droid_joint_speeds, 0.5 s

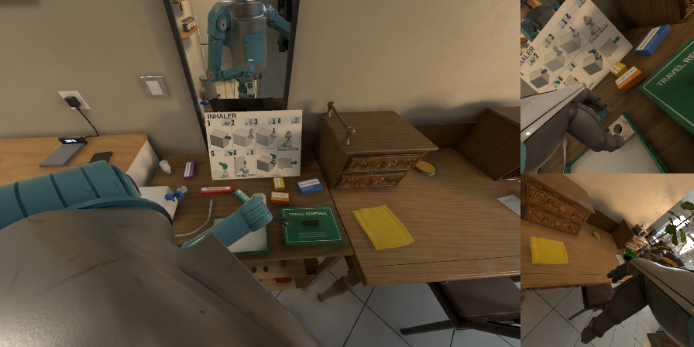R joints 27 59 -3 122 54 -91 28, 451 -371 289, 0 0 -100, 100 0 0, 96, tips 15 -12 123, 21 106 124, 4 106 125. L joints -10 13 -15 127 -24 -92 59, 343 270 53, -1 1 -100, -72 -69 0, 46, tips 15 -16 125, 21 -77 125, 4 -77 125. Torso joints 377. Base. Head 42 48. Camera 105 52 632, 50 45 -74, 67 -74 0

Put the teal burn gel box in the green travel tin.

[-0.01, 0.00, 0.00, 0.00, 0.00, 0.00, 0.00, 0.00, 0.000, 0.000, 0.000, 0.000, 0.000, 0.000, 0.000, 0.000, 0.000, -0.20, 0.88, 0.46, -0.05, 1.33, 0.82, -0.76, 0.51, 0.000, 0.000, 0.000, 0.000, 0.000, 0.000, 0.000, 0.000, 0.000, 0.001, 0.000, 0.000, 0.000, 0.00, 0.00]
